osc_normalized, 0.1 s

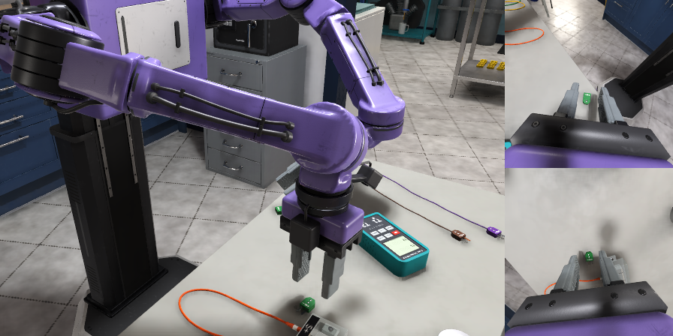R 637 -240 847, 0 0 -100, 99 -15 0, 38. L 492 -57 853, -54 -60 -59, -75 67 0, 38. Camera 819 -672 1267, -49 73 -47, 83 56 0

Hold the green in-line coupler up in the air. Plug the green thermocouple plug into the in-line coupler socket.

[-0.004, -0.003, -0.015, 0.000, 0.000, 0.000, 0.19, -0.002, 0.004, -0.014, 0.000, 0.000, 0.000, 0.20]
